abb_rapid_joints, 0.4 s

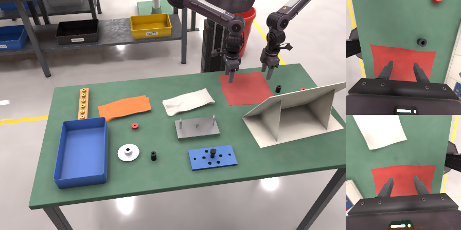R joints 101 24 -114 93 -70 8 69, 493 -96 945, 0 0 -100, -100 1 0, 56. L joints 105 22 -120 93 -65 12 70, 498 100 945, 0 0 -100, 100 0 0, 56. Torso joints 778. Base. Camera 1620 -530 1872, -69 9 -72, 14 99 -1
T_ROB_R: MoveAbsJ [100.5,24.0,-113.6,93.4,-70.0,8.1,69.3], vmax, fine, tool0;
T_ROB_R: g_MoveTo 55.9;
T_ROB_L: MoveAbsJ [104.7,22.5,-119.7,93.4,-65.1,12.0,69.8], vmax, fine, tool0;
T_ROB_L: g_MoveTo 56.4;
Set_torso [778.0];
Set_base [0.0,0.0,0.0];

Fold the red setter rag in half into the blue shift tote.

T_ROB_R: MoveAbsJ [96.3,23.1,-115.2,91.3,-66.9,5.0,67.9], vmax, fine, tool0;
T_ROB_L: MoveAbsJ [100.3,22.2,-121.4,91.3,-62.1,8.8,68.4], vmax, fine, tool0;
